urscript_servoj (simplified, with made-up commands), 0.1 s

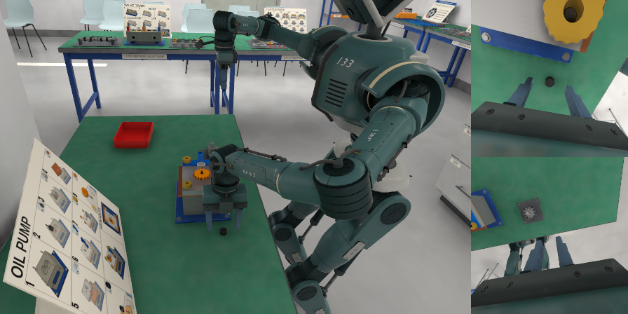R joints 100 64 -85 116 -80 101 -127, 392 -277 260, 0 0 -100, 0 -100 0, 26. L joints 76 45 -98 102 76 -74 -31, 439 198 33, 0 0 -100, -100 1 0, 64. Torso joints 387. Base. Camera 526 830 638, -15 -84 -52, -99 14 4
right: servoj([1.7430, 1.1223, -1.4854, 2.0277, -1.3919, 1.7562, -2.2161])
right: rq_move(196)
left: servoj([1.3320, 0.7928, -1.7163, 1.7829, 1.3308, -1.2981, -0.5447])
left: rq_move(107)
set_torso([0.387])
set_base([0.000, 0.000, 0.0000])

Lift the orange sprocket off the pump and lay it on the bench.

left: servoj([1.3928, 0.7740, -1.6709, 1.8060, 1.3913, -1.3808, -0.5246])
